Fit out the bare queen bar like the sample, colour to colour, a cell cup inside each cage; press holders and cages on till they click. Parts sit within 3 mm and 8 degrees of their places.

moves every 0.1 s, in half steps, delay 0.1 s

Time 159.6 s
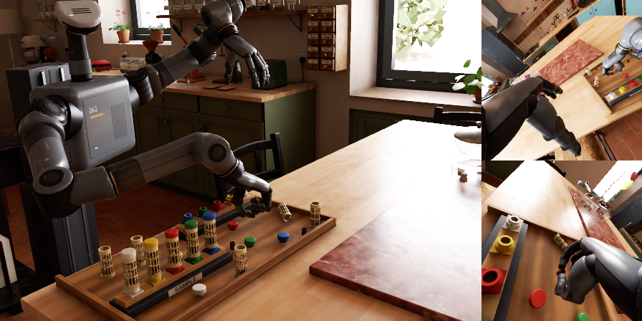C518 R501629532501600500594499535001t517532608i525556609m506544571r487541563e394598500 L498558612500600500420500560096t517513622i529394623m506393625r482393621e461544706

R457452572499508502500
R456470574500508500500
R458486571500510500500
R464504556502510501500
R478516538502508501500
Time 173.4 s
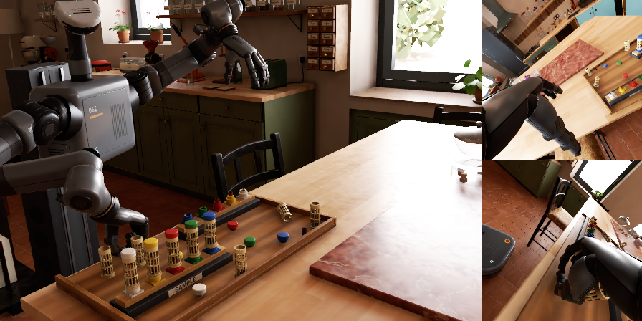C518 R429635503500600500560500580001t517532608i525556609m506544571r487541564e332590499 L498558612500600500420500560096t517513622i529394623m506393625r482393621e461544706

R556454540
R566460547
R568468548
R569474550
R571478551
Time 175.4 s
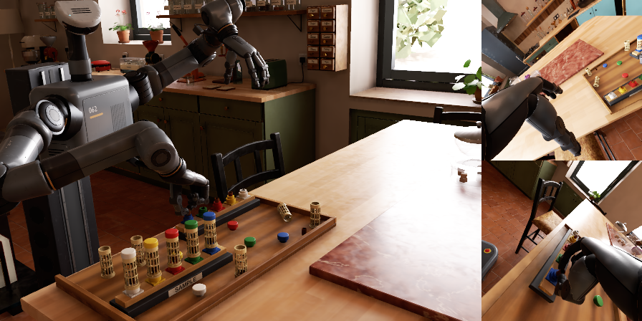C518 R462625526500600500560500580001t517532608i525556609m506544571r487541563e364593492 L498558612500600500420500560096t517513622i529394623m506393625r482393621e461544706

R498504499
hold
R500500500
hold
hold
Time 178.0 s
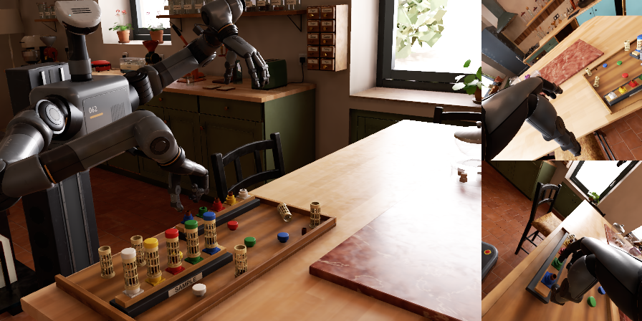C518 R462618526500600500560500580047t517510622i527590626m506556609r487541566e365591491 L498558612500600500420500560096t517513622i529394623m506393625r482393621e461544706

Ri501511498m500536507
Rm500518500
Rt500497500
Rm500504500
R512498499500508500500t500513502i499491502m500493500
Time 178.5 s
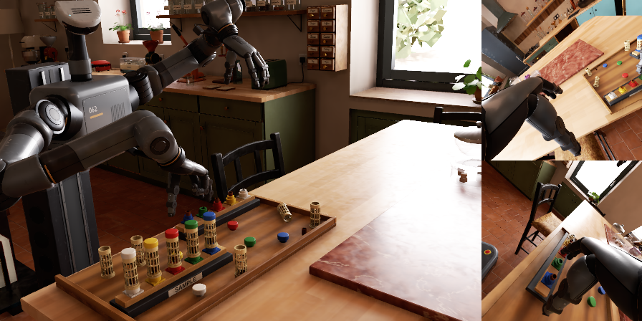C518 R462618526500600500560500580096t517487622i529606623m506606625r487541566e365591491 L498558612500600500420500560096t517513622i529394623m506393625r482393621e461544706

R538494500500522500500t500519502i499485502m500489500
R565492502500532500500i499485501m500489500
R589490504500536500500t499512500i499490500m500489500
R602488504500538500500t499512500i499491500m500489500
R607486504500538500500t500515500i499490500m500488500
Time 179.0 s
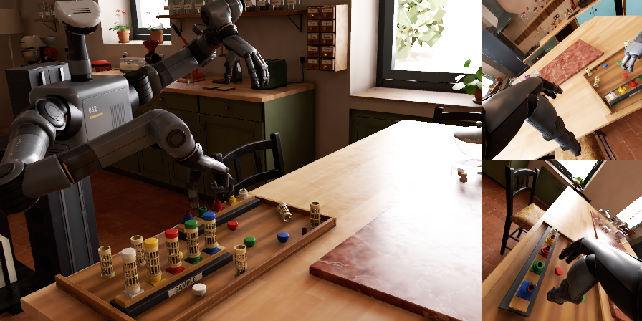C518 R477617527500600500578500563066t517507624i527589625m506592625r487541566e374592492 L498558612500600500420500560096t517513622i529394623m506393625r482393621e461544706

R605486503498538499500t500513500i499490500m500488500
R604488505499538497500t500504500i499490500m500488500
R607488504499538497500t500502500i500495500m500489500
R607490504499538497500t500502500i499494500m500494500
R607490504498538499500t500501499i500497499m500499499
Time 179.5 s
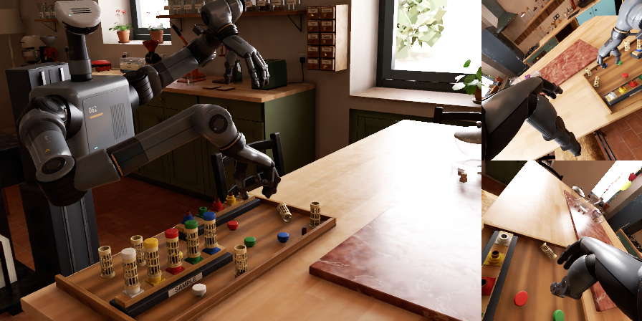C518 R506613527499600501595500532038t517520624i526575625m506574625r487541566e398591499 L498558612500600500420500560096t517513622i529394623m506393625r482393621e461544706

R607492504498538499500t501510498i499492498m500496498r500500499
R602492504499540497500t500501500i500498500m500498500r500500501
R596496503499540497500t501507499i500495499m500495499r500500499
R581500503497538496500t500496501i500502501m500501501r500500501
R559506501496538498500
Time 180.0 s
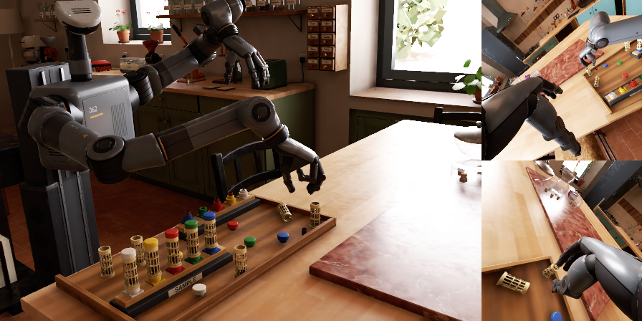C518 R535612529500600501600500493026t517526623i525568624m506569624r487541566e424584519 L499558612500600500420500560096t517513622i529394623m506393625r482393621e461544706

R536508499498530499500
R516504499499516497500
hold
hold
hold
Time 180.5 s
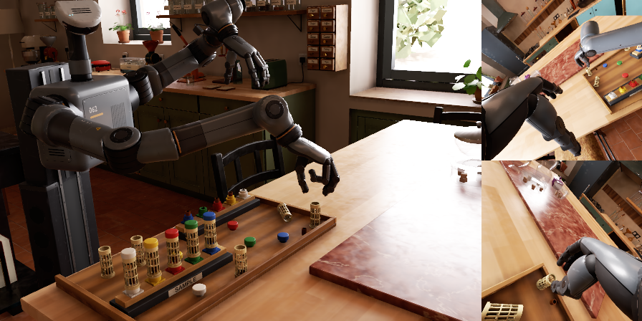C518 R540613529500600500598500479032t517522624i526571625m506571625r487541567e428583524 L498558612500600500420500560096t517513622i529394623m506393625r482393621e461544706

R498520499
R498540499
R498544499
R499536497t500503500i500496500m500497500e497510496
R498524499t500506500i499494500m500495500
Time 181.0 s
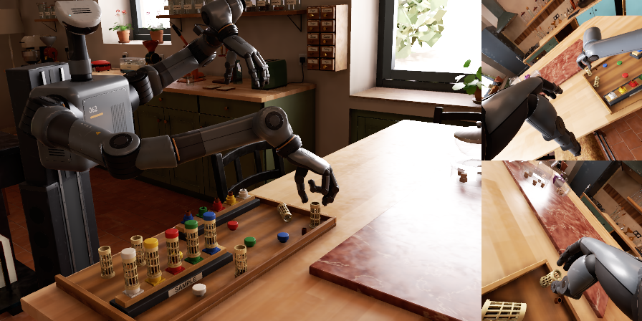C518 R540621528501600500598499479032t517522624i526570625m506571625r487541567e427586524 L498558612500600500420500560096t517513622i529394623m506393625r482393621e461544706

R500512500i499494500m500495500
R500504500t500505500i499494500m500495500
R500502500t500504500i499493500m500495500
Rt500499500i500499500m500495500
Rm500495500
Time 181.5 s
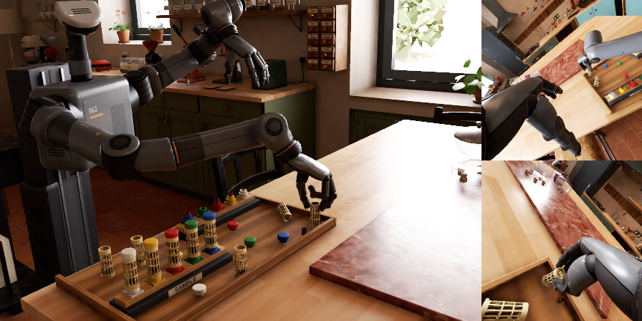C518 R540623528501600500598499479020t517527624i525564626m506564625r487541567e426587524 L498558612500600500420500560096t517513622i529394623m506393625r482393621e461544706

Ri500500499m500494500
Rt500506499i499494499m500499499
R497496501t500510498i499493499m500500499r500500497
R488478506502496501500t500508499i500495499
R477456511502492501500r500500497
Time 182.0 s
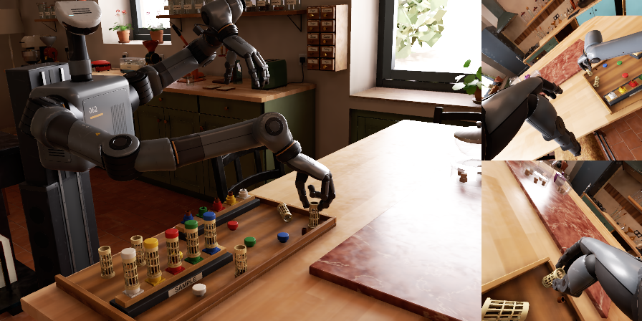C518 R539622529500600500598500480019t516527624i525563626m506562625r487541565e426587524 L498558612500600500420500560096t517513622i529394623m506393625r482393621e461544706

R451444523500490500500m500498499r500500497
R430444535500490500500t501508498i500494498r500500497
R417454540502490501500r500500497
R413462543502490501500m500497499r500501497
R411468544502490501500t502509498e452508457
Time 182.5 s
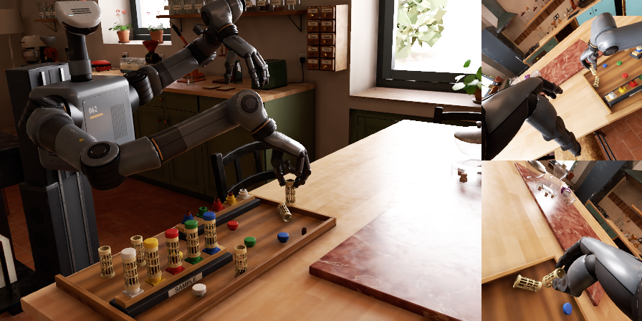C518 R523609537501600501599499489018t516527624i525563625m506562624r487541561e418588513 L498558612500600500420500560096t517513622i529394623m506393625r482393621e461544706

R410474546504490502500i499493499r500501498e454506462
R409480548504490502500r500501498e454508467
R409486548502490501500i499493498r500501498e457510473
R412492545502490501500
R421500540502490501500
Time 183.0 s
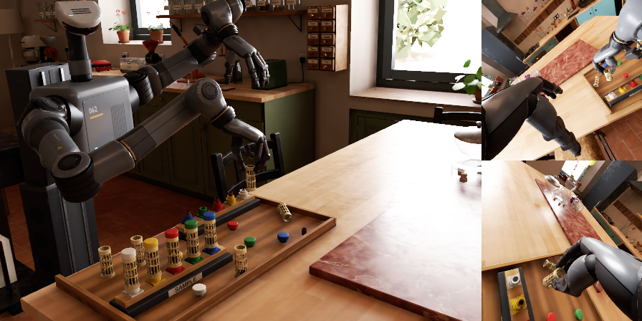C518 R499603549502600502600498498018t517527624i525562626m506561624r486543557e405591503 L498558612500600500420500560096t517513622i529394623m506393625r482393621e461544706

R442510528501490503500
R465518519503490504500
R484514510t501508498i500494498m500498499
Rt500507499i500495499m500499500
R500500500r500500501
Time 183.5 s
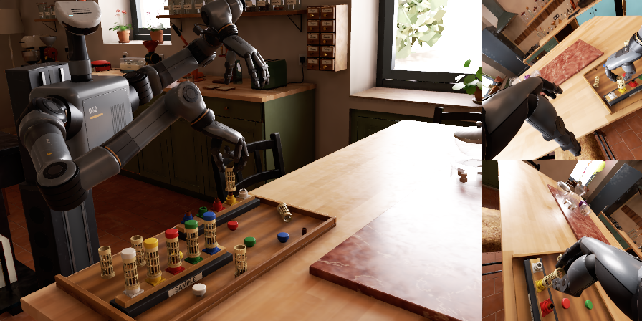C518 R487605555501600503600499505018t517527624i525562625m506561624r486543557e397595500 L498558612500600500420500560096t517513622i529394623m506393625r482393621e461544706

hold
R498502499t501507498r500499502
R497510501
R498518504501500503500
R499520502
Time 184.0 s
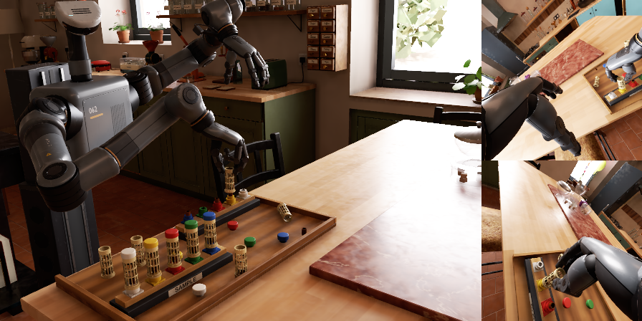C518 R487608555500600504600500505018t516527624i525563626m506562625r487542559e397595500 L498558612500600500420500560096t517513622i529394623m506393625r482393621e461544706

R500516500
R500512500
R500508500
R500508500
R499512502
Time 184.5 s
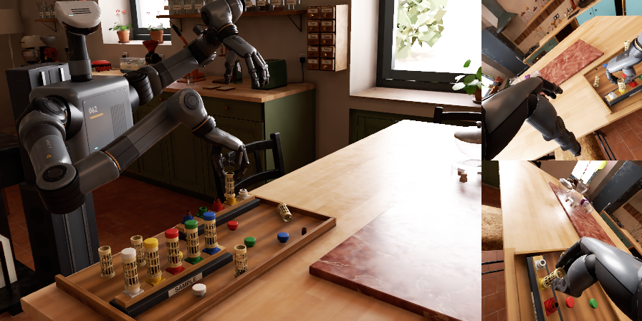C518 R487610555500600504600500505018t516527623i525563626m506562625r487542559e396596500 L498558612500600500420500560096t517513622i529394623m506393625r482393621e461544706

R500512500t502508499i499493498m500498499
Rr500501499
Rt502509498m500498499r500501498
hold
hold
R500502500r500500499
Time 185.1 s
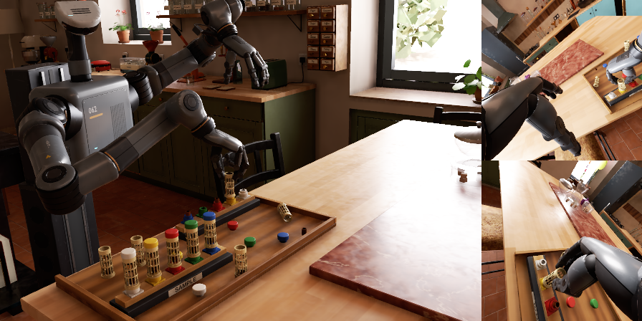C518 R487611555500600504600500505018t517527624i525562625m506561624r486543557e396597500 L498558612500600500420500560096t517513622i529394623m506393625r482393621e461544706

R500496500
R501492498
R500488500t501508499m500499500
Rt501507499i500495498r500500501
hold
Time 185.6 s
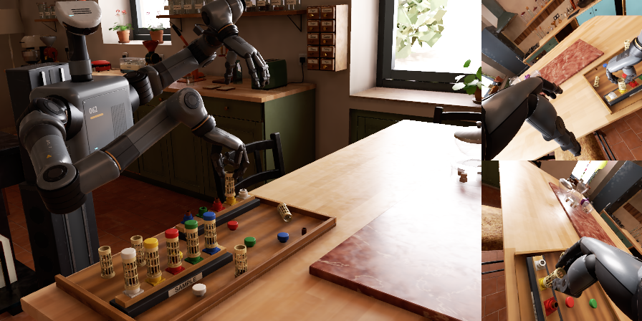C518 R487609555499600504600500505018t517527624i525562625m506561625r486543557e397596500 L499558612500600500420500560096t517513622i529394623m506393625r482393621e461544706

Rr500499502
hold
R501500498
R501500498498500499500
hold
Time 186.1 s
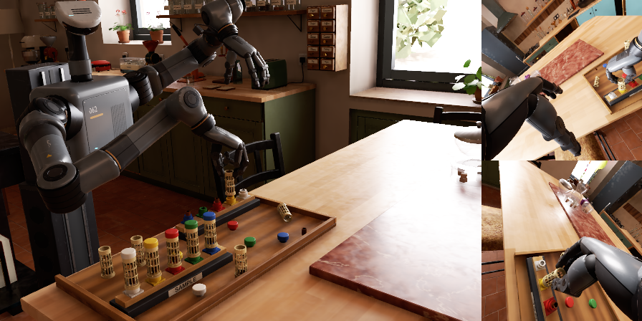C518 R487609555499600504600500505018t517527624i525562625m506562625r487542559e397596500 L498558612500600500420500560096t517513622i529394623m506393625r482393621e461544706

R500502500
R500506500
R500510500
R499510502
R499510502
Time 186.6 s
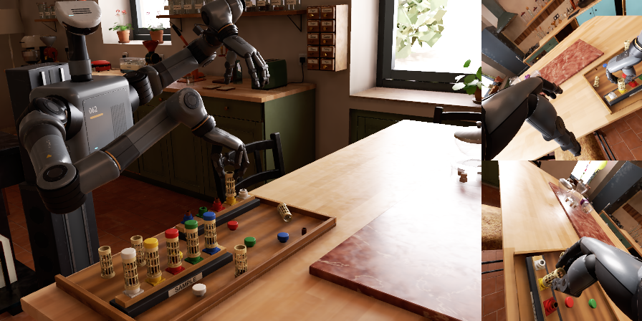C518 R487610555500600503600500505018t517527624i525562625m506562625r487542559e396596500 L498558612500600500420500560096t517513622i529394623m506393625r482393621e461544706

R500508500
R500504500
R500502500
hold
hold
R500500500500498500500t500504499i500497499m500499499
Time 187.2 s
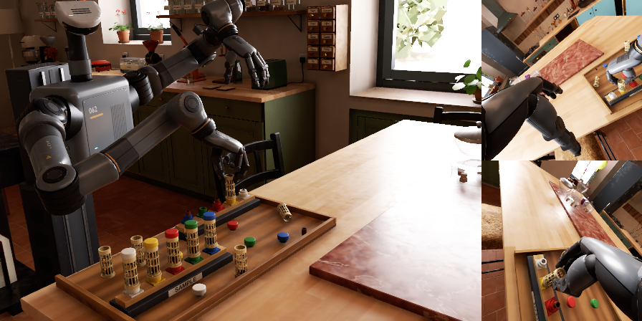C518 R487612555500600503600500505018t517527624i525562625m506562625r487542559e396597500 L498558612500600500420500560096t517513622i529394623m506393625r482393621e461544706

Rt500499500i500499500m500499500
R500500500500498500500i500501500m500501500
Rt500498500i500502500m500502500
Rt500498500i500503500m500503500
R500498500t500497500i500503500m500504500
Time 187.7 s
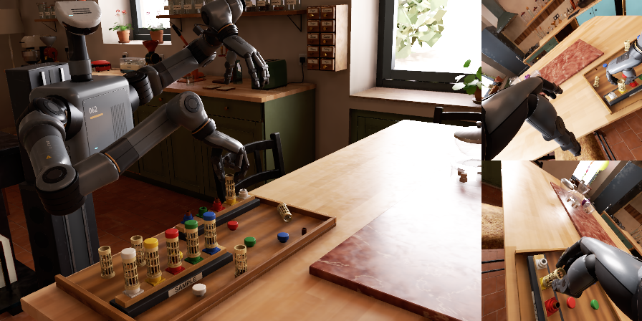C518 R487612555500600503600500506023t517524624i525565625m506563625r487542559e396597500 L498558612500600500420500560096t517513622i529394623m506393625r482393621e461544706

R500484500t500499500i500504500m500504500r500499502
R500470500500502500500t500506500i500495500m500497500r500499508
R497474501496502500500t500508500i499493500m500495500r500499508
R495486502494502499500
R496494503496500498500t500506500i499494499m500495500
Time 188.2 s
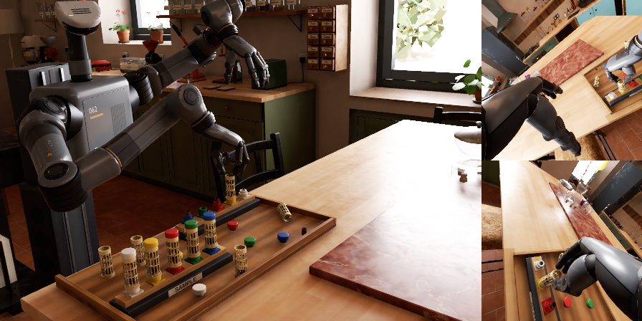C518 R487607555500600501600500505016t517529624i525561625m506562625r487540566e397595500 L498558612500600500420500560096t517513622i529394623m506393625r482393621e461544706

Rt500505500m500496500
R500502500t500505500
R500504500t500503499i500498499m500498499r500500499
R498510499t501507498i500497499m500496499r500500497
R498516499t500501500i500501500m500499500r500499500
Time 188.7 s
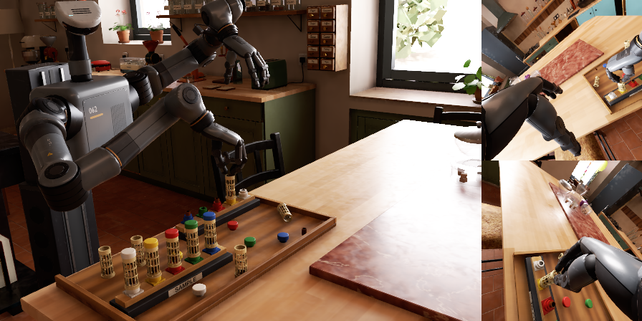C518 R487607556500600500600500505004t517536623i524556624m506557624r487540566e398595500 L498558612500600500420500560096t517513622i529394623m506393625r482393621e461544706

R496522498r500500501
R495532497
R493538497t500503499i500501501m500499500r500501499
R495542496t501506498i500500501m500499500r500500497
R499542493
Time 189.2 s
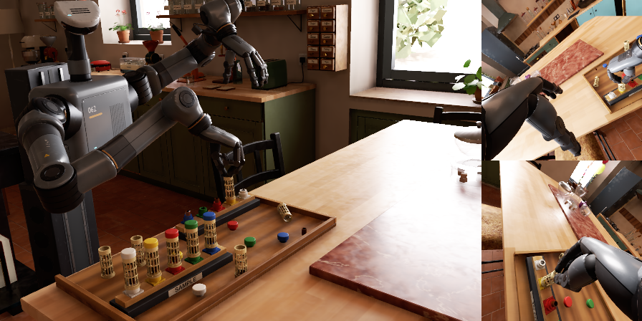C518 R486609556503600500600497506001t517537623i524554623m506554623r487541566e396596500 L498558612501600500420501560096t517513622i529394623m506393625r482393621e461544706

Rr500500497
Rr500500497
hold
R498540495i500502501r500500497
R500528496t500504499m500500501
R502516496i500503501m500501501
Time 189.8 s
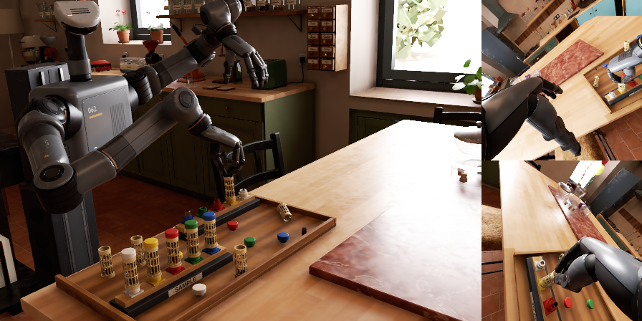C518 R486609556504600501600496506001t517537623i524553623m506554623r487540561e395597500 L498558612501600500420501560096t517513622i529394623m506393625r482393621e461544706

R504502497t500500499i500505501m500504501r500500501
R503492499t500494500i501511502m500509502r500500504
R502492501t500488500i501513501m500512501r500500506
R502494501t500489501i501510501m500510501r500500506
R502500501
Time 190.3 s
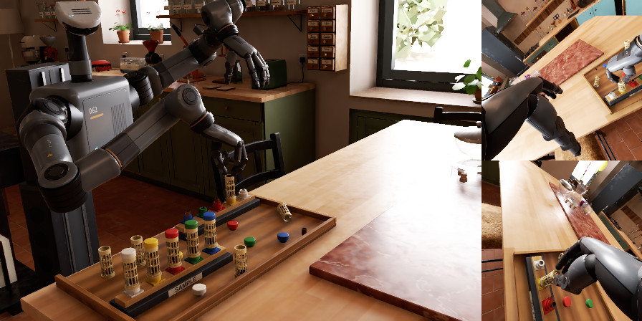C518 R487608555500600500600500505018t517530623i525565624m506564624r487540564e397595500 L498558611500600500420500560096t517513622i529394623m506393625r482393621e461544706

R502504501
hold
R500506500
R498512499
R497516501t500504500i500497500m500497500
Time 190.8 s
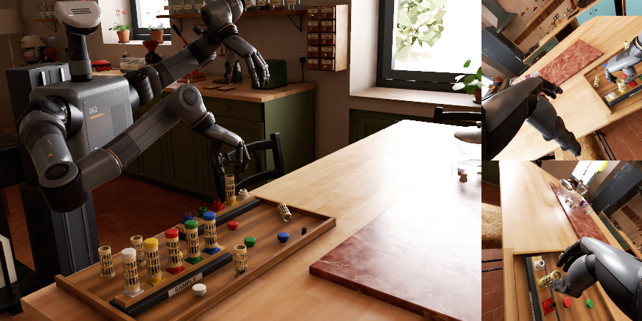C518 R487608556500600500600500505026t517525624i525568625m506568625r487540567e397596501 L498558612500600500420500560096t517513622i529394623m506393625r482393621e461544706

R500516500t500506500i499495500m500494500
R500514500t500506500i499494500
Rt500500499i499494500m500494500
R500506500t500503499i500498499m500499499r500500499
Rt501504499i500499499r500500498
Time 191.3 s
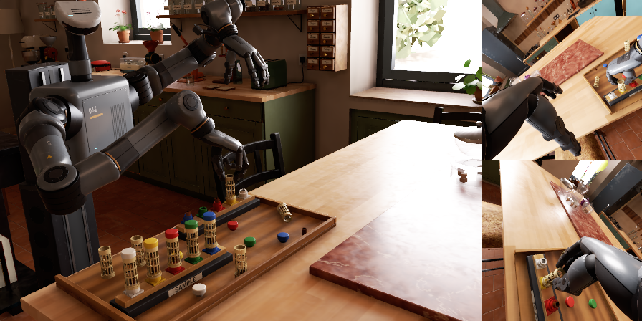C518 R487611556501600500600499506019t516528624i525564625m506563625r487540567e396597501 L498558612500600500420500560096t517513622i529394623m506393625r482393621e461544706

R500502500r500500497
R500496500
R500492500
hold
R500494500
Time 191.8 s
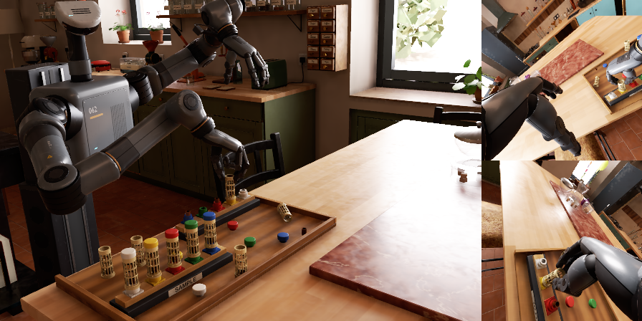C518 R487611556500600500600500506019t517528624i525564625m506564624r487540564e397597501 L498558612500600500420500560096t517513622i529394623m506393625r482393621e461544706

hold
hold
R500498500t500503500i500499500r500500499
R500498500500498500500t500501500r500500499
Rt500499500i500501500m500501500r500500501
